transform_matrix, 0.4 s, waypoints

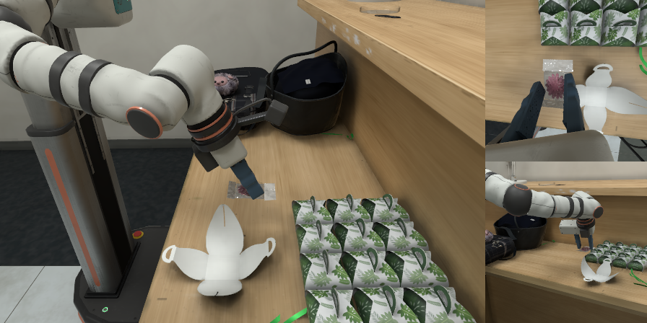R 431 -436 108, 42 14 -90, 29 -96 -1, 38. Camera 434 -869 409, -4 86 -50, 100 3 -3
matrix: 0.860 0.294 0.418 0.431 0.260 -0.956 0.137 -0.436 0.440 -0.009 -0.898 0.108; gripper: 0.038

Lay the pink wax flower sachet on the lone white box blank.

matrix: 0.863 0.294 0.410 0.406 0.266 -0.956 0.127 -0.482 0.430 0.000 -0.903 0.104; gripper: 0.036
